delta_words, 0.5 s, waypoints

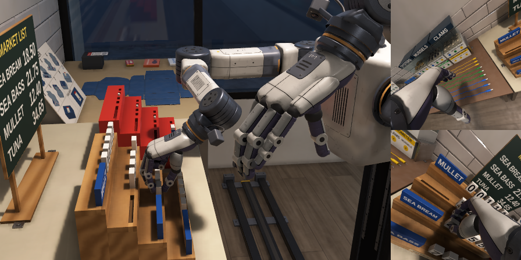R -86 506 876, -19 98 -2, -98 -19 -9, 10, tips 15 33 125, 24 58 126, 6 57 126, -10 41 65, -21 39 59. L 111 255 519, 0 100 0, 95 0 31, 96, tips 15 12 123, 21 -106 124, 4 -106 125, -13 -107 122, -28 -104 102. Camera 620, 0 39 92, 100 1 0

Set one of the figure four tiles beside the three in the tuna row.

R up 85 away 61 tipleft 1 close 10t501516494i499493497m499493496r500500495l501501495 L away 1 tipaway 0
